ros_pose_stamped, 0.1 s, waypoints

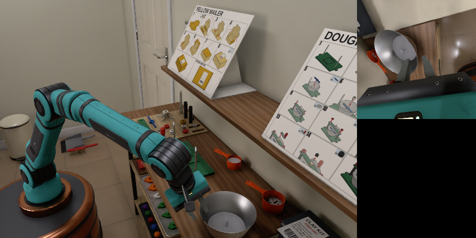R 646 -757 111, 36 4 -93, -93 -11 -36, 30. Base. Camera 431 -1336 722, 24 86 -45, 96 -28 -2
pose: {position: {x: 0.6459, y: -0.7568, z: 0.1113}, orientation: {x: -0.735, y: 0.653, z: -0.122, w: 0.139}}
gripper: {position: 0.0301}
base: {forward: 0.0000, left: 0.0000, turn_left: 0.000}

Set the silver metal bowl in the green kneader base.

pose: {position: {x: 0.6518, y: -0.7576, z: 0.0931}, orientation: {x: -0.733, y: 0.655, z: -0.120, w: 0.139}}
